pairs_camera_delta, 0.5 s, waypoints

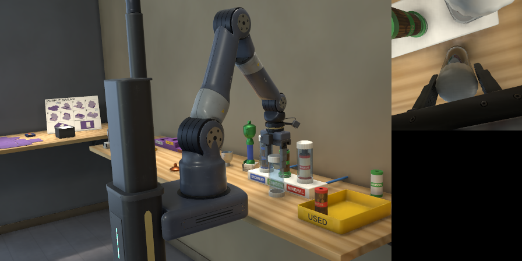R 293 119 1520, 6 98 17, 54 11 -84, 63. Base. Camera 503, -5 -99 -16

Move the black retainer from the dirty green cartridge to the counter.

position x=+0 y=-48 z=-4 rotation rx=-0.1 ry=+0.1 rz=+0.2 grip=+10 | base forward=+0 left=+0 turn_left=+0.0
